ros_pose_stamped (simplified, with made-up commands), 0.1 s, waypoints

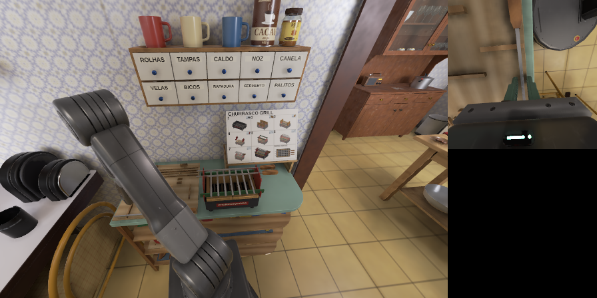R 392 194 26, 0 0 -100, -99 14 0, 18. Base. Camera -84 -18 749, 77 -18 -61, -23 -97 0
pose: {position: {x: 0.3921, y: 0.1941, z: 0.0260}, orientation: {x: 0.654, y: -0.757, z: 0.000, w: 0.000}}
gripper: {position: 0.0181}
base: {forward: 0.0000, left: 0.0000, turn_left: 0.000}

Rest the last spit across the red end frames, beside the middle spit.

pose: {position: {x: 0.3924, y: 0.1940, z: 0.0260}, orientation: {x: 0.653, y: -0.757, z: 0.000, w: 0.000}}
gripper: {position: 0.0001}
base: {forward: 0.0001, left: 0.0004, turn_left: 0.001}
